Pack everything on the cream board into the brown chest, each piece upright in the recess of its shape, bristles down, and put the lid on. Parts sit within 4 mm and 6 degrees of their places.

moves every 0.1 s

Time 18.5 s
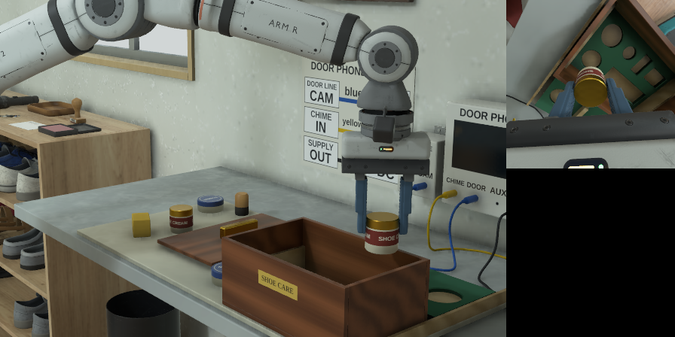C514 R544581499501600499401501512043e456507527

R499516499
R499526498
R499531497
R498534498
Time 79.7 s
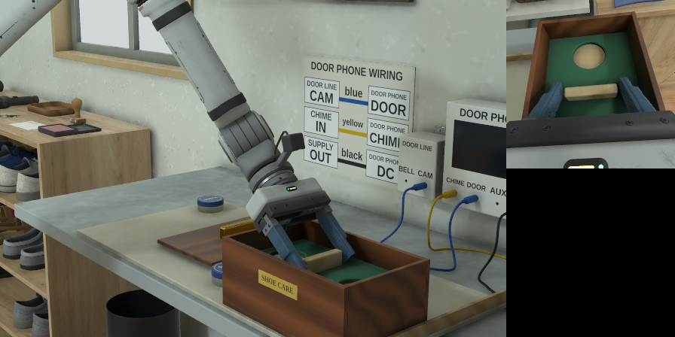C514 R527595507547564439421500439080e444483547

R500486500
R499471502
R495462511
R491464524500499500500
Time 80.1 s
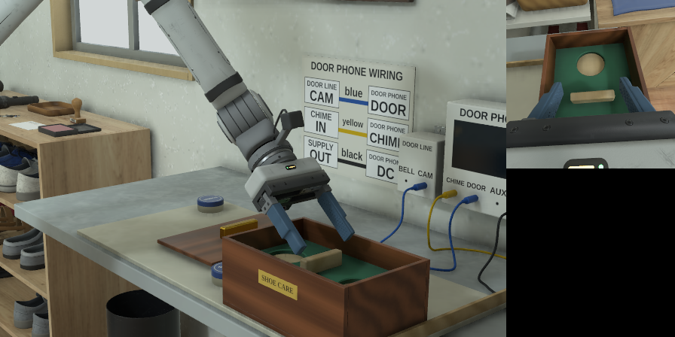C514 R527585508547563439421500439080e438477549

R488476538500496500500
R485489548500493500492
R483498553499490500500
R483501554499487499500
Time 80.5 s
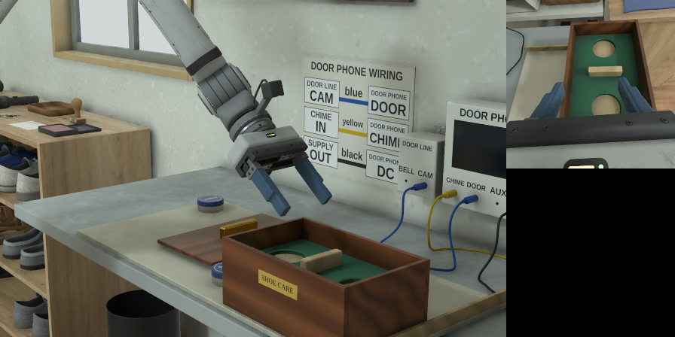C514 R521578527553563443427500432073e430470557

R484503554499484499500
R484504554499483499500
R484506554500483499500
R484507555500483499500
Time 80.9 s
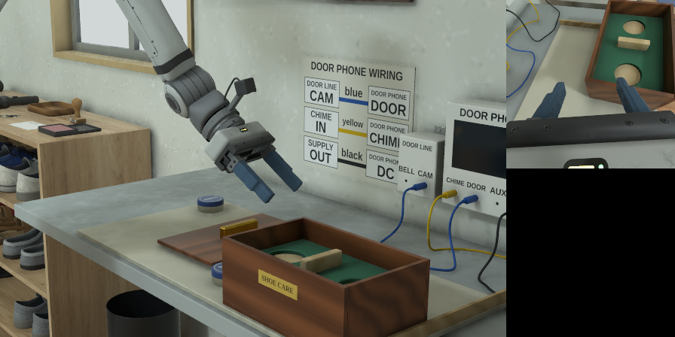C514 R514580551566561456445500417072e425467565

R483507555500482499500
R483508555500482499500
R483508555500482499500
R484508555500482499500
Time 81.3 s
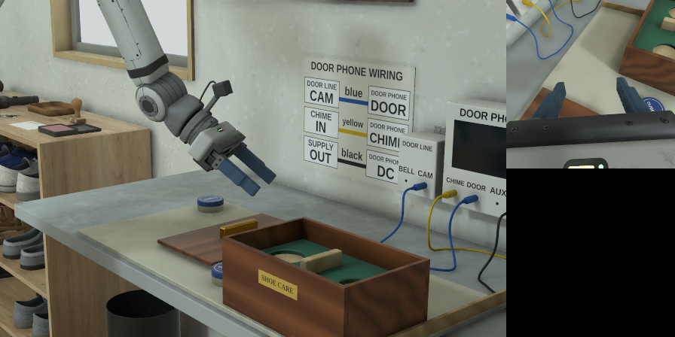C514 R507584574576560474468500405072e422466574

R483508555500482499500
R483509555500483499500
R483510555500483499500
R483510555500482499500
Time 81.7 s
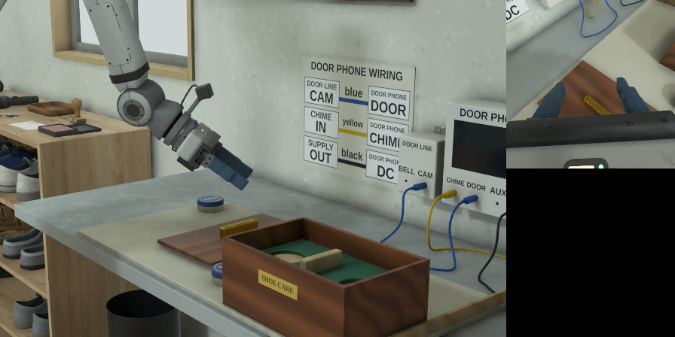C514 R500587598581558494492500400072e420468583

R482510555500482499500
R482510555500482499500
R482511555501483499500
R482511555501485499500
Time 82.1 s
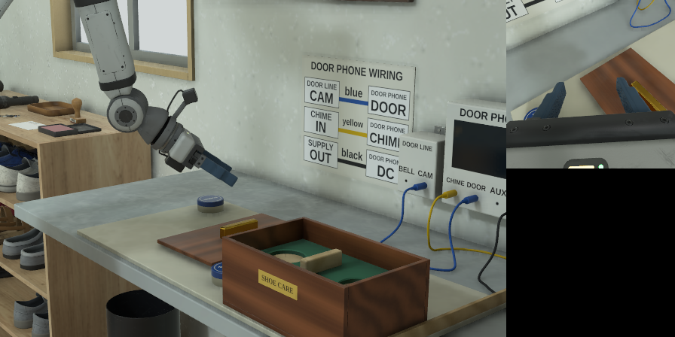C514 R493592621581557514518500402072e419471592

R482513553501489499500
R483513551500492499500
R486515540500495499500
R490514527
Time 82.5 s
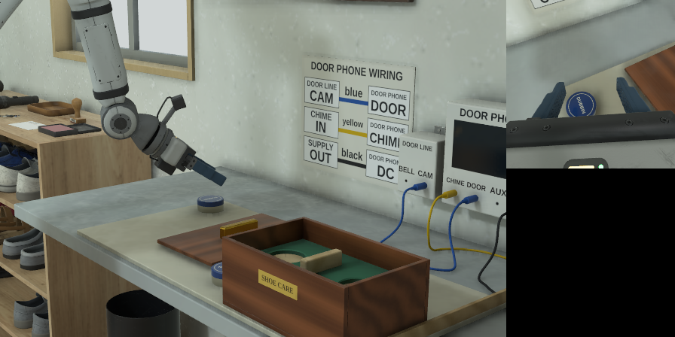C514 R486597642579556524530499404072e417477604

R495509513
hold
R500499500
hold
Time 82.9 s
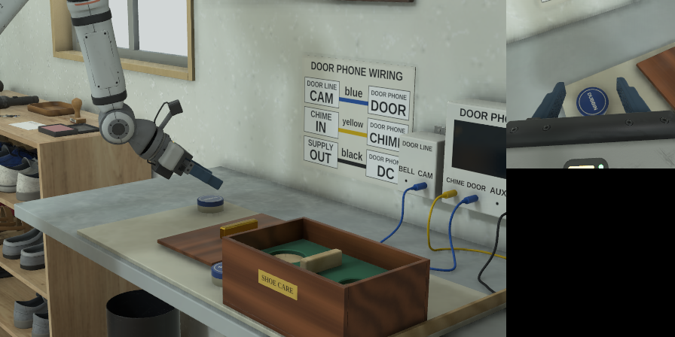C514 R485600645579556525530500405072e417479607

R500500500
hold
R500504500
R500510500500500501500
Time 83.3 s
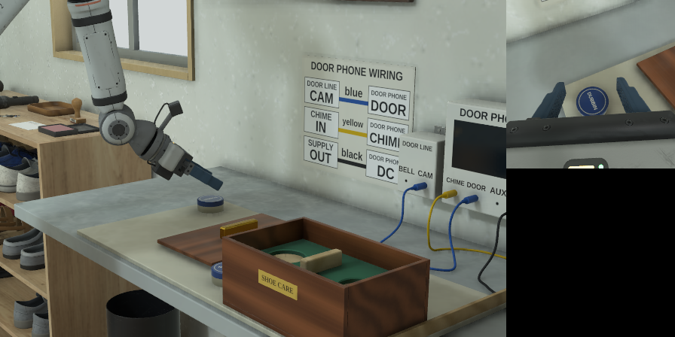C514 R485601645579556525530500405072e417480607

R500517501
R500520501
R500520500500499500491
R500516499
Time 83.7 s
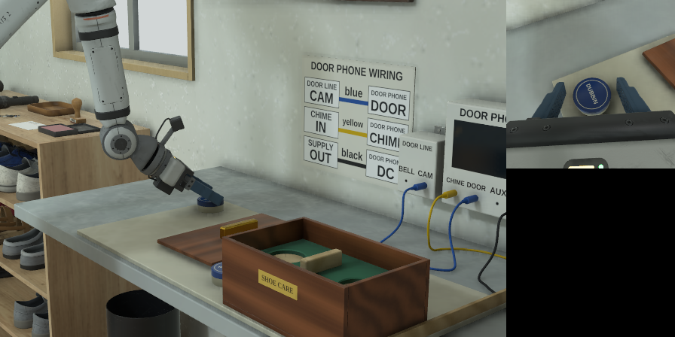C514 R485609645579556525531500405072e420486611

R500510499
hold
hold
R499499500500500500460
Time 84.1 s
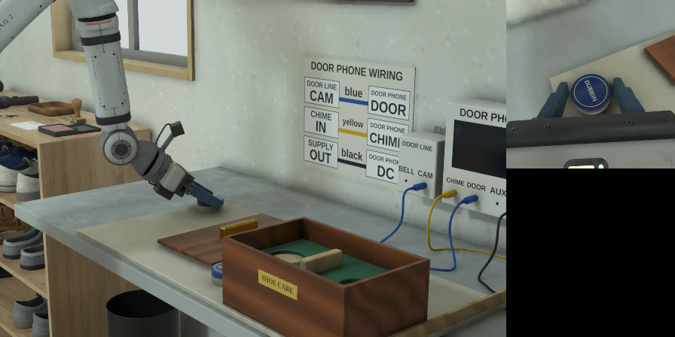C514 R485611645579556526531500405059e422488612

R500500500500501500460
R500500500500500500460
R500500500500500500490
R500500500500500500490
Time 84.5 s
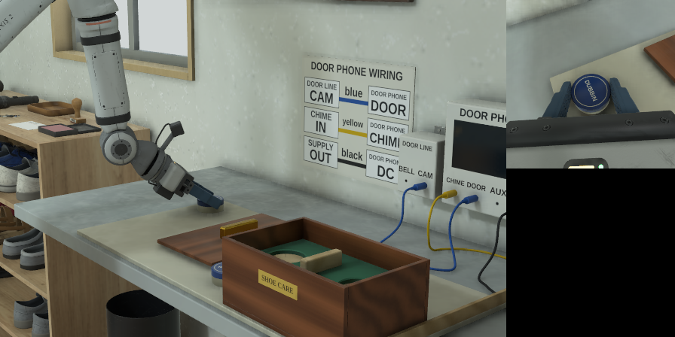C514 R485611645579556525530500405054e422488612

R500500500500500500490
hold
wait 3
R501486496
R503473490500501500500
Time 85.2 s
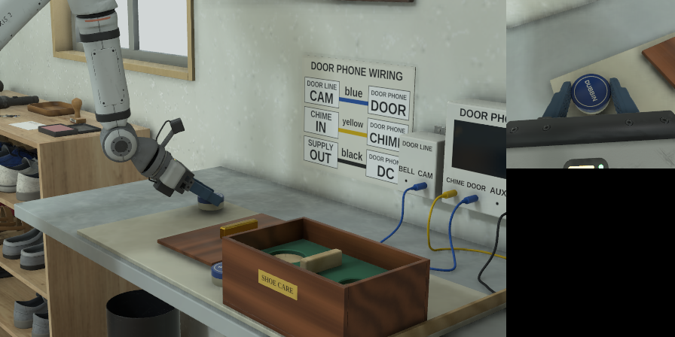C514 R485607644579556525531500405054e421486611

R507465476500504500500
R511466463500507500500
R514471453500511500500
R515477448500515500500
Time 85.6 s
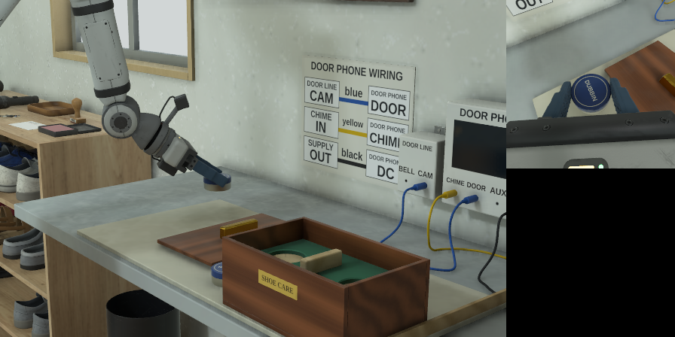C514 R490594628581556516519501402054e418475599

R515482446500518500500
R516485445500520500500
R516487443500520499500
R515489442499520499500
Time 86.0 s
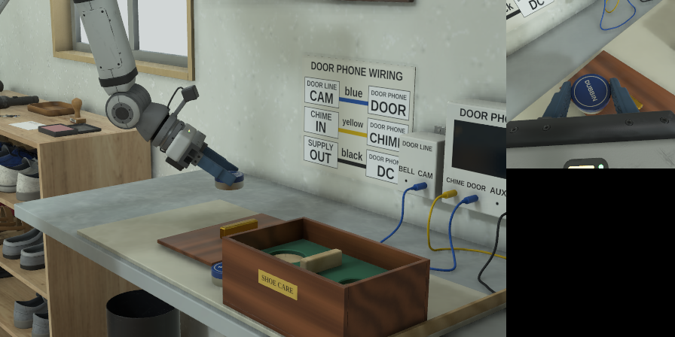C514 R496588605582556494492501400054e418469589

R515490442499520500500
R515491443500520500500
R515492443500520500500
R514493443499520500500
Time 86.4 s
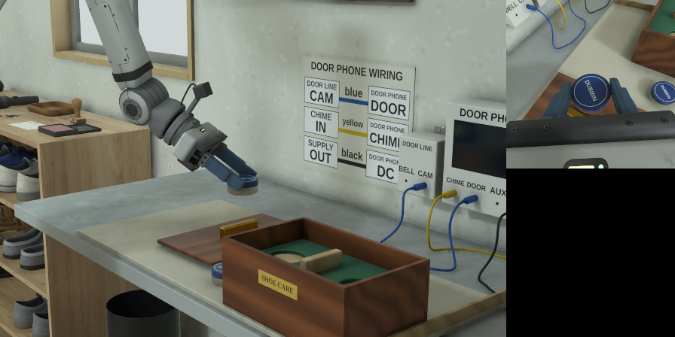C514 R502584580577557471464501407054e420467580

R514493443499520500500
R514493443499520500500
R514494443500520500500
R514495443500520499500
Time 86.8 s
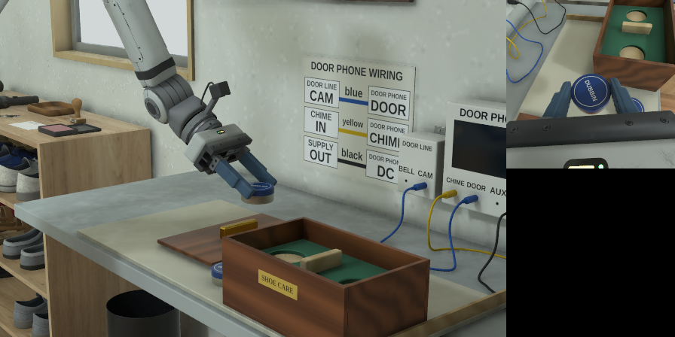C514 R508582556566557451439501420054e424468572

R514495443499519499500
R513496444499517500500
R513497445500514500500
R514499447500510500500
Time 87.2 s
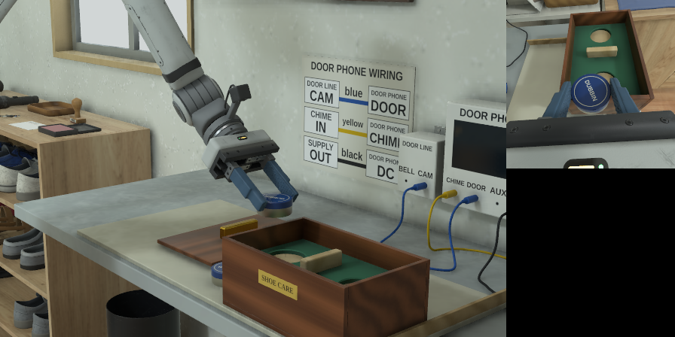C514 R513580533553556437423501436054e429470564

R512503458499506500500
R508506471
R504505485
hold
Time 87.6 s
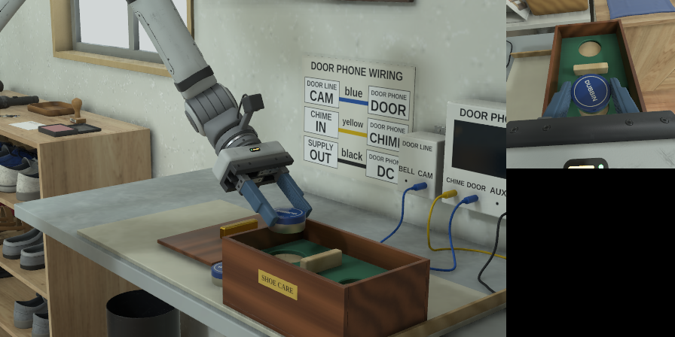C514 R516582522551556434421500439054e433473557

hold
hold
hold
R500507500
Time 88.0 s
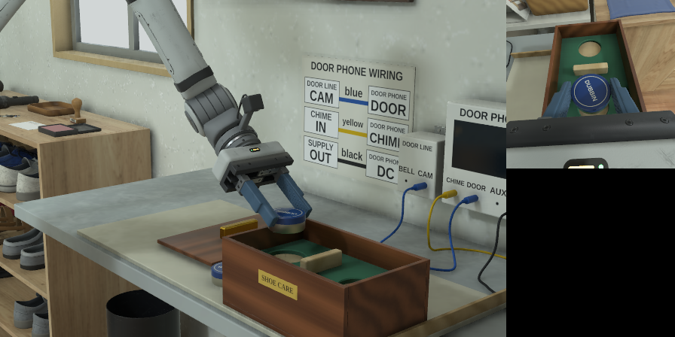C514 R516582522551556434421500439054e434473557

R500515500501500500500
R501521500
R500521500
R499517500
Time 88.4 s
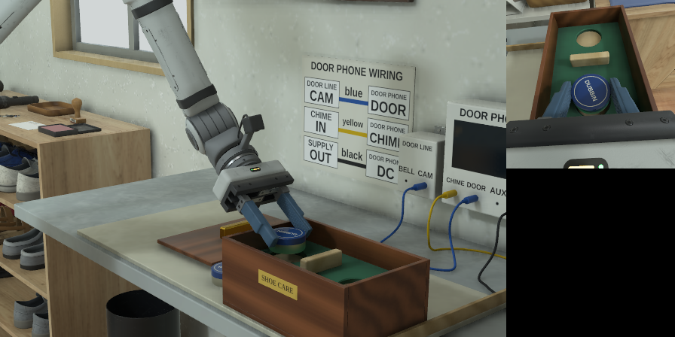C514 R516591522551556435421501439054e438477558

R500512500
R500509500
R500507500
R500504500
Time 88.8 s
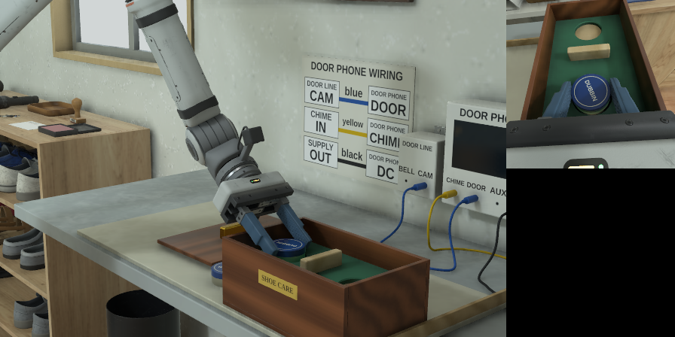C514 R516595522551556435421501439054e441480558

R500501500
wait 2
R500501500500500500510
R500501500500500500507
hold
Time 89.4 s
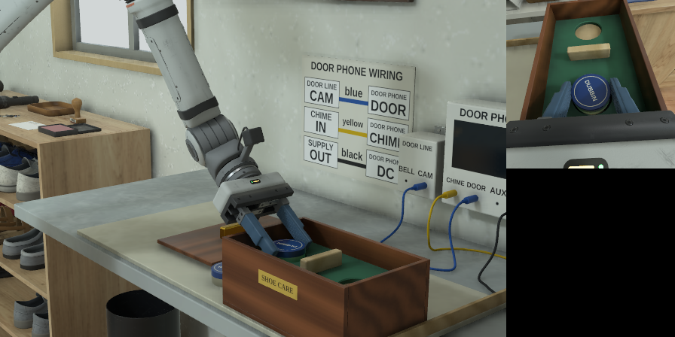C514 R516595522551556435421500439058e442480558

R500500500
hold
hold
hold
R500487500
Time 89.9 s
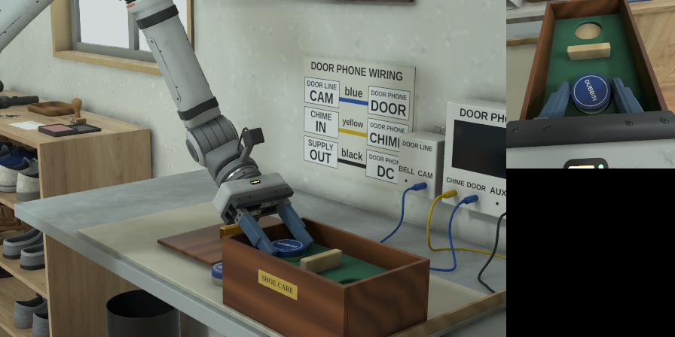C514 R516595522551556435421500439061e442480558

R498474502
R490465508501497500500
R482466516501494500500
R473477525500491500500
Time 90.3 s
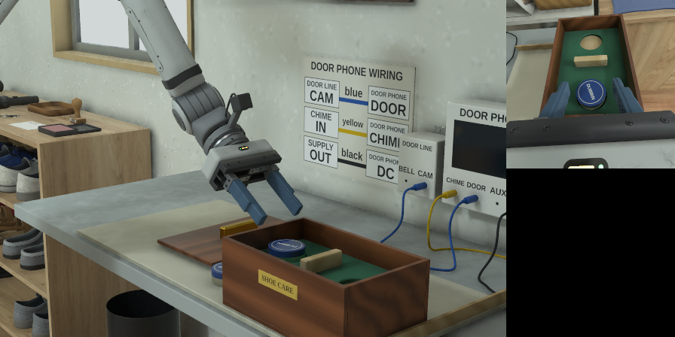C514 R511581527555557438425501434061e431471558

R467492531500488501512
R466509532501486501500
R469521529501486501500
R477534522501487501500
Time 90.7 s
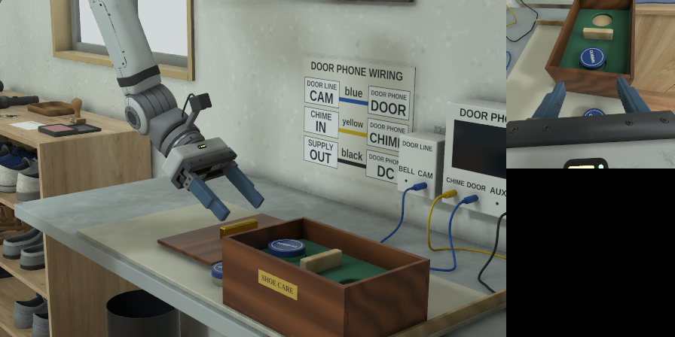C514 R498586540565558451439501421073e424466562

R486540515501489501500
R493536508501493501500
R497527504500497501500
R498514501
